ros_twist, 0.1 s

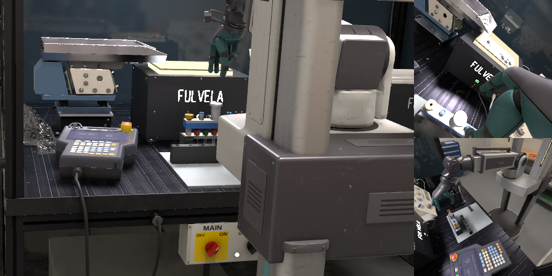R 659 48 248, -1 2 -100, 100 -1 -1, 68, tips 15 6 122, 24 89 123, 6 89 123, -8 32 78, -18 32 70. Base. Camera -1124 626 509, 93 -29 -23, -28 -96 6

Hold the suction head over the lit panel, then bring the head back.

twist: {linear: {x: 0.002, y: 0.002, z: 0.062}, angular: {x: 0.00, y: 0.00, z: 0.00}}
gripper: {position: 0.070}
thumb: {thumb_x: 0.000, thumb_y: 0.000, thumb_z: 0.000}
index: {index_x: 0.000, index_y: 0.000, index_z: 0.000}
middle: {middle_x: 0.000, middle_y: 0.000, middle_z: 0.000}
ring: {ring_x: 0.000, ring_y: 0.000, ring_z: 0.000}
little: {little_x: 0.000, little_y: 0.000, little_z: 0.000}
cmd_vel: {linear: {x: 0.000, y: 0.000}, angular: {z: 0.00}}
